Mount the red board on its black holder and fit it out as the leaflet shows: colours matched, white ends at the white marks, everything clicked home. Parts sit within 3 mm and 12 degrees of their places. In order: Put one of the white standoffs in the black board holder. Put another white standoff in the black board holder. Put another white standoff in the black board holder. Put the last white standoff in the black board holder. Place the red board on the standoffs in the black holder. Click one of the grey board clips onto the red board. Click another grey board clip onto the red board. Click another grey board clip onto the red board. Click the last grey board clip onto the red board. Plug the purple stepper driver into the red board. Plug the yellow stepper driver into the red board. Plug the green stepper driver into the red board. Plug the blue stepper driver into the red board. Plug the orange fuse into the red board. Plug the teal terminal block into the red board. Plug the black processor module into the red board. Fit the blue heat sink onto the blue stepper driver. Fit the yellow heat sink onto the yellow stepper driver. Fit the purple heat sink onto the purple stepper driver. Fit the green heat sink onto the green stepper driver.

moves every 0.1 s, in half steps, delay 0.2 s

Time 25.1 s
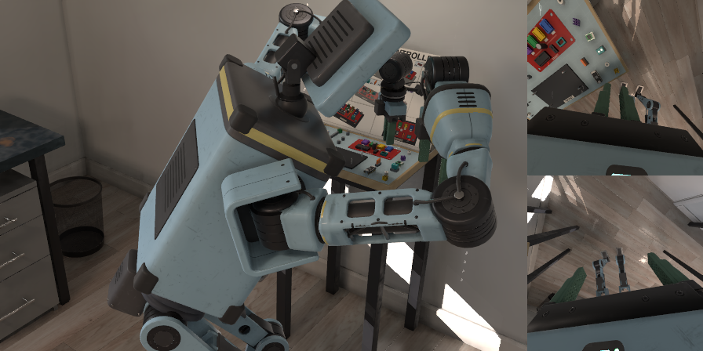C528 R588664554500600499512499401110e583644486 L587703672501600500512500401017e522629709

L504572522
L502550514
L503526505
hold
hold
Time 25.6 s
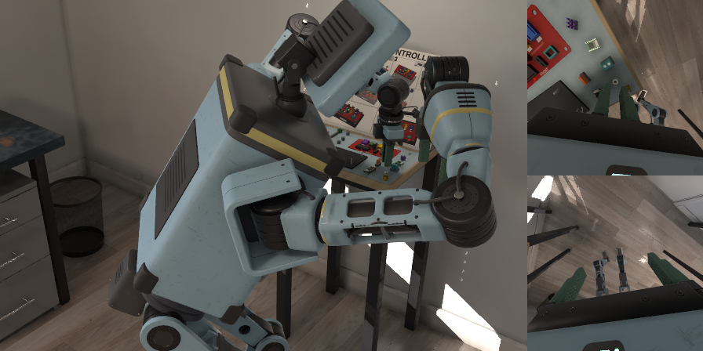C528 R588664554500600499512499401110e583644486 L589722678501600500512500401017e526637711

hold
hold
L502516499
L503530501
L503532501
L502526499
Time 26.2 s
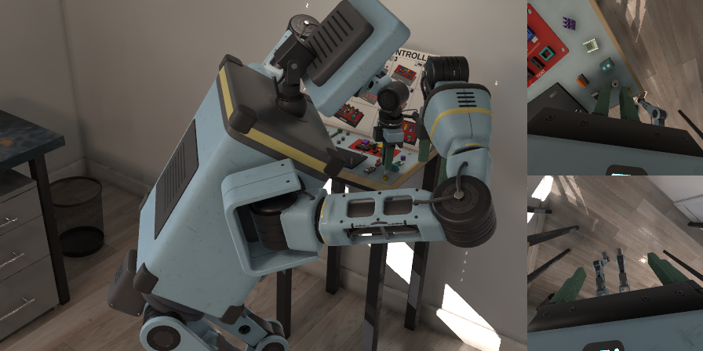C528 R588664554500600499512499401110e583644486 L589724677501600500512500401017e527638711

L500516500
L500508500
hold
hold
L500498500500500500489
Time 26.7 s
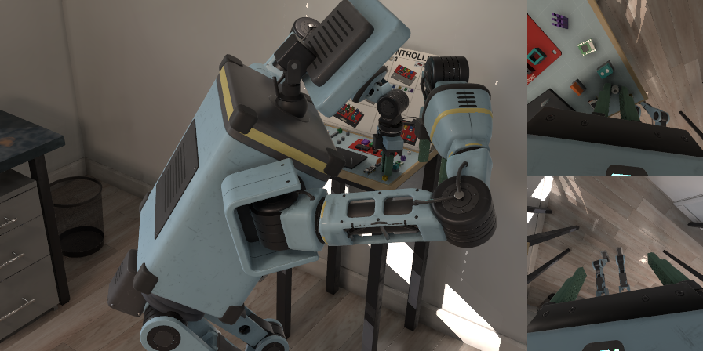C528 R588664554500600499512499401110e584644486 L590729677501600500512500401017e529639710

hold
L500500500
hold
L500498500
L498482501
L493468503
L467464520
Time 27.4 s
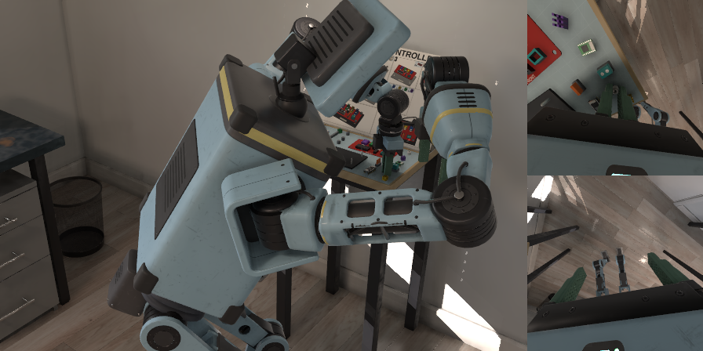C528 R588664554500600499512499401110e583644486 L590729677501600500512500401011e529639710

L440470537e419516539
L425478547e400536545
L423486548
L431490542
L445496533
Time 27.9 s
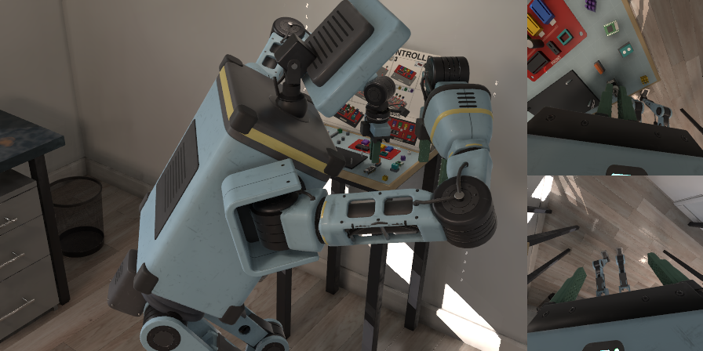C528 R588664554500600499512499401110e584644486 L579721684502600500513500401011e513642718

L464504522
L481510511
L494508505
hold
L498500501
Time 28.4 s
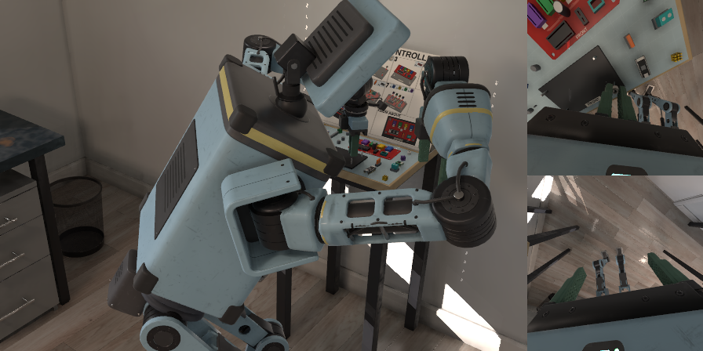C528 R588664554500600499512499401110e583644486 L566721692501600500513500401011e496655723

hold
hold
hold
L502506499499500498500
L500512500
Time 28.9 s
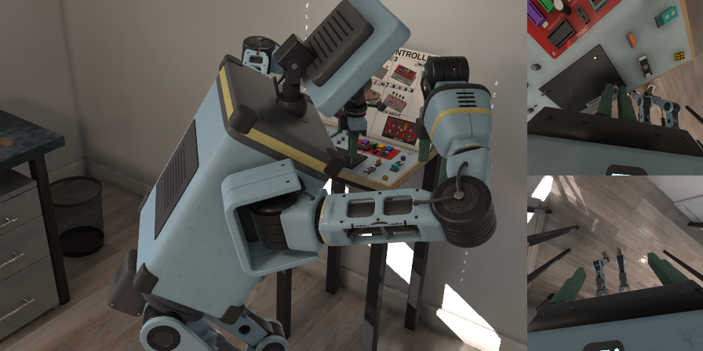C528 R588664554500600499512499401110e583644486 L566721692501600500513500401011e496656723

L500512500
L500506500
L500504500
L500508500
L500514500
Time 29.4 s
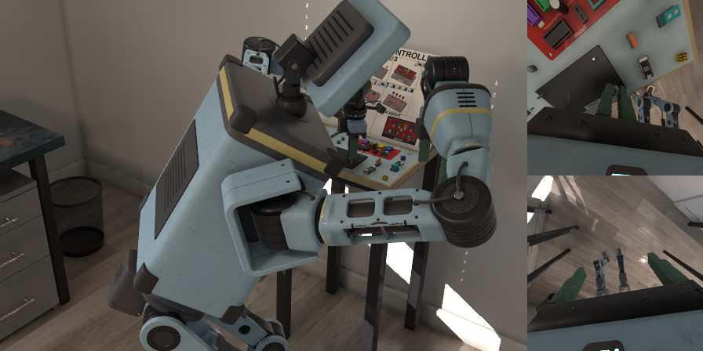C528 R588664554500600499512499401110e583644486 L566723692502600500513500401011e496656723

L500518500
L500520500
L500518500
L500512500
hold
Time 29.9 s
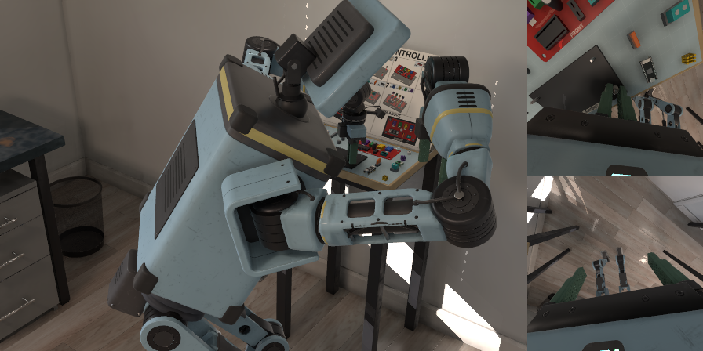C528 R588664554500600499512499401110e583644487 L566727692502600500512500401011e496656723

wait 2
L500502500
L502502499499500498514
L502502499499500498506
L500498500500500500500
L500488500
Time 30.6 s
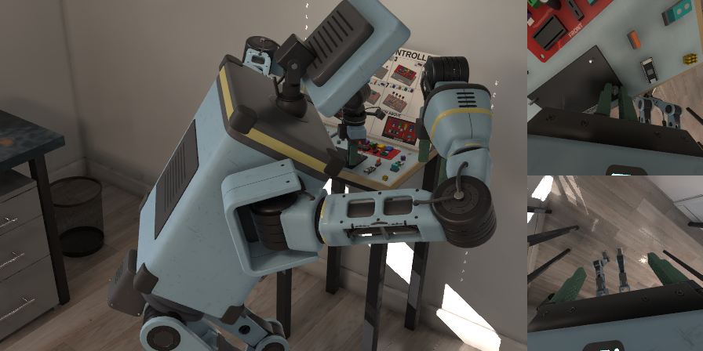C528 R588664554500600499512499401110e584644486 L566728692502600500512500401021e497656723

L498474501
L491460504
L480452514
L456466530
L435488544e424622490
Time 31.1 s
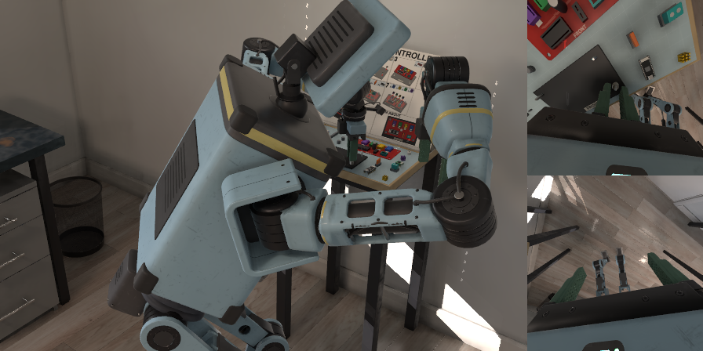C528 R588664554500600499512499401110e584644486 L565723692502600500512500401017e494658723

L419504554e415628474
L411510560501500502508e412598464
L413512559e414558463
L409512561e409524463
L412512562e412502464
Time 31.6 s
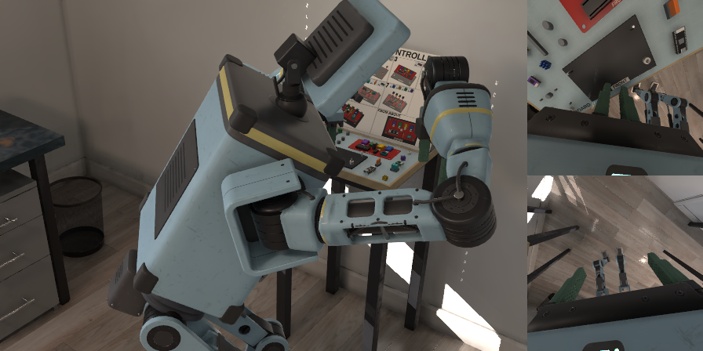C528 R588664554500600499512499401110e583644486 L546720706503600499512499401025e469688717

L413512559e414486463
L432516548e431476471
L454518533e453474480
L477514517501500502500e478486491
Le495494498
